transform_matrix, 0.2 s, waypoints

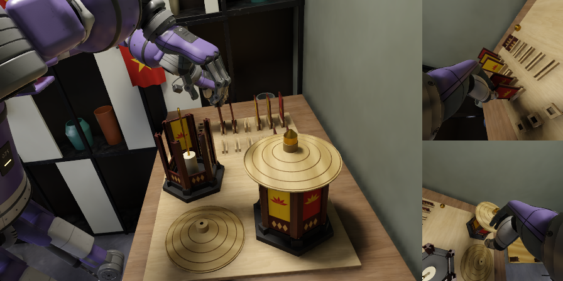R 541 -14 324, 0 0 -100, 94 -34 0, 34, tips 15 22 124, 21 72 125, 4 71 125, -12 72 122. L 545 350 121, 0 37 -93, -100 0 0, 0, tips 15 -40 124, 16 -55 125, 6 -43 72, -10 -40 64. Base. Camera 588 -561 564, -8 84 -54, 99 0 -15
right matrix: 0.339 0.941 -0.002 0.541 0.941 -0.339 -0.002 -0.014 -0.002 -0.002 -1.000 0.324; gripper: 0.034; thumb: 0.015 0.022 0.124; index: 0.021 0.072 0.125; middle: 0.004 0.071 0.125; ring: -0.012 0.072 0.122
left matrix: -0.002 -1.000 0.003 0.545 -0.927 0.003 0.375 0.350 -0.375 -0.002 -0.927 0.121; gripper: 0.000; thumb: 0.015 -0.040 0.124; index: 0.016 -0.055 0.125; middle: 0.006 -0.043 0.072; ring: -0.010 -0.040 0.064
base: 0.000 0.000 0.000

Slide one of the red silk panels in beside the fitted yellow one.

right matrix: 0.339 0.941 -0.002 0.541 0.941 -0.339 -0.002 -0.014 -0.002 -0.001 -1.000 0.324; gripper: 0.035; middle: 0.004 0.072 0.125
left matrix: -0.002 -1.000 0.003 0.544 -0.927 0.003 0.375 0.349 -0.375 -0.002 -0.927 0.140; thumb: 0.016 -0.049 0.122; index: 0.017 -0.047 0.122; middle: 0.006 -0.043 0.069; ring: -0.010 -0.040 0.061
